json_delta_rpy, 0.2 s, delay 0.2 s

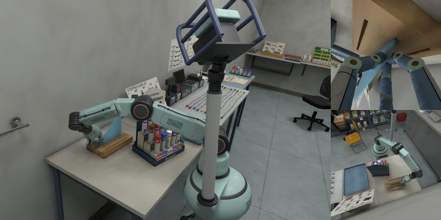R 598 109 77, -1 -67 -74, 100 -2 0, 0, tips 0 -9 146, 5 4 146, -5 4 146. Base. Camera -256 1004 853, 42 -81 -41, -86 -50 11

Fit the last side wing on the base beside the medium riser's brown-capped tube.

{"arm": {"position": {"x": -2.5, "y": -0.1, "z": 18.7}, "rotation": {"roll": 0.1, "pitch": -0.5, "yaw": -1.2}, "grip": 0.15}}
